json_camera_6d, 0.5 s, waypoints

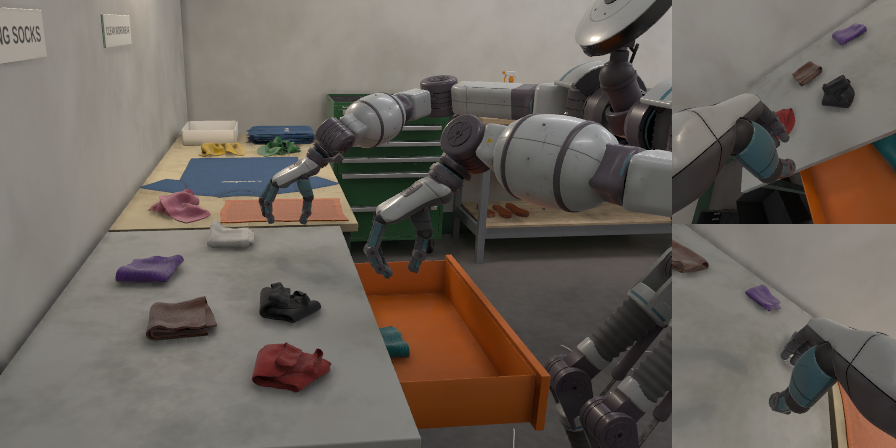R -133 -19 1720, -9 95 29, -99 -4 -15, 67, tips 21 14 153, 30 101 155, 6 102 155. L 117 74 1164, 0 95 30, 98 -6 19, 34, tips 21 -31 153, 30 -85 154, 6 -85 155. Base. Camera 1394, 1 -95 -30
{"right": {"position": [-0.133, -0.019, 1.720], "rotation": [0.129, 0.298, -0.946, -0.988, -0.043, -0.149], "gripper": 0.067, "thumb": [0.021, 0.014, 0.153], "index": [0.030, 0.101, 0.155], "middle": [0.006, 0.102, 0.155]}, "left": {"position": [0.117, 0.074, 1.164], "rotation": [-0.198, -0.293, 0.935, 0.980, -0.057, 0.190], "gripper": 0.034, "thumb": [0.021, -0.031, 0.153], "index": [0.030, -0.085, 0.154], "middle": [0.006, -0.085, 0.155]}, "base": [0.000, 0.000, 0.000]}

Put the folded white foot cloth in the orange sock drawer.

{"right": {"position": [-0.244, -0.018, 1.785], "rotation": [0.128, 0.299, -0.946, -0.987, -0.056, -0.151], "gripper": 0.067, "thumb": [0.021, 0.015, 0.153], "index": [0.030, 0.101, 0.155], "middle": [0.006, 0.102, 0.155]}, "left": {"position": [0.117, 0.073, 1.164], "rotation": [-0.198, -0.293, 0.935, 0.980, -0.057, 0.190], "gripper": 0.034, "thumb": [0.022, -0.031, 0.153], "index": [0.030, -0.085, 0.154], "middle": [0.006, -0.085, 0.155]}, "base": [0.000, 0.000, 0.000]}
